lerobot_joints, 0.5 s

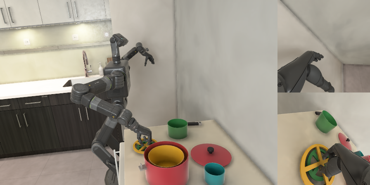R joints 84 127 -110 111 108 -33 -45, 191 -563 24, 2 -8 -100, 98 22 0, 9, tips 15 29 124, 15 62 125, 6 44 69, -10 40 61, -21 39 55. L joints 117 112 -79 124 -107 100 -137, 244 549 272, 1 0 -100, -76 -65 0, 96, tips 15 12 123, 21 -106 124, 4 -106 125, -13 -107 122, -28 -104 102. Torso joints 366. Base. Camera 250 -1626 721, -6 94 -33, 100 4 -9
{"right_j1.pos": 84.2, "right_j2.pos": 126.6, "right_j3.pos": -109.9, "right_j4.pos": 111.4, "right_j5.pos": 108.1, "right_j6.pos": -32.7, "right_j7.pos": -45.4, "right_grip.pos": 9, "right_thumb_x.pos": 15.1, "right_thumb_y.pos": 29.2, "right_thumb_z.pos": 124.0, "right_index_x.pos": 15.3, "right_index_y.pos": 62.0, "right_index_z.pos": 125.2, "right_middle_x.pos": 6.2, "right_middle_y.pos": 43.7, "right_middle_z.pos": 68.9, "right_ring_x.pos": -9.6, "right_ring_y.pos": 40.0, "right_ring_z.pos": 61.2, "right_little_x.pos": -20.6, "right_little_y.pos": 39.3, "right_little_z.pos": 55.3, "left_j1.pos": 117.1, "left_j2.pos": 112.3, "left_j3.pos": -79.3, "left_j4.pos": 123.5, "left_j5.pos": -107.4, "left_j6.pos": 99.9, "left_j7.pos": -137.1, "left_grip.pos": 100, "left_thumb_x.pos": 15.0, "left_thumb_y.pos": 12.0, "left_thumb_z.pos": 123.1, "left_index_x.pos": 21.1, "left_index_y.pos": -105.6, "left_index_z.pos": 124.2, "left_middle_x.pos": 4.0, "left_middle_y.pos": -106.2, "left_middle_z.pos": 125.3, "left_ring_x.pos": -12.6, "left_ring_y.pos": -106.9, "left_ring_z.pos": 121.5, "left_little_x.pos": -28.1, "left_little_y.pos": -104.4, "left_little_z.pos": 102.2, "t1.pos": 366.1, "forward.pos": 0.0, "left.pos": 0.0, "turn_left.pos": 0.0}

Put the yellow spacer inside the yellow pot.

{"right_j1.pos": 83.4, "right_j2.pos": 127.3, "right_j3.pos": -107.4, "right_j4.pos": 112.0, "right_j5.pos": 108.3, "right_j6.pos": -34.3, "right_j7.pos": -44.7, "right_grip.pos": 0, "right_thumb_x.pos": 17.0, "right_thumb_y.pos": 49.6, "right_thumb_z.pos": 117.1, "right_index_x.pos": 18.3, "right_index_y.pos": 43.4, "right_index_z.pos": 118.1, "right_middle_x.pos": 6.3, "right_middle_y.pos": 43.7, "right_middle_z.pos": 63.9, "right_ring_x.pos": -9.6, "right_ring_y.pos": 40.4, "right_ring_z.pos": 57.7, "right_little_x.pos": -20.8, "right_little_y.pos": 39.9, "right_little_z.pos": 51.9, "left_j1.pos": 117.1, "left_j2.pos": 112.3, "left_j3.pos": -79.3, "left_j4.pos": 123.5, "left_j5.pos": -107.4, "left_j6.pos": 99.9, "left_j7.pos": -137.1, "left_grip.pos": 100, "left_thumb_x.pos": 15.0, "left_thumb_y.pos": 12.0, "left_thumb_z.pos": 123.1, "left_index_x.pos": 21.1, "left_index_y.pos": -105.6, "left_index_z.pos": 124.2, "left_middle_x.pos": 3.9, "left_middle_y.pos": -106.2, "left_middle_z.pos": 125.3, "left_ring_x.pos": -12.6, "left_ring_y.pos": -106.9, "left_ring_z.pos": 121.5, "left_little_x.pos": -28.2, "left_little_y.pos": -104.4, "left_little_z.pos": 102.2, "t1.pos": 366.1, "forward.pos": 0.1, "left.pos": 0.0, "turn_left.pos": 0.0}
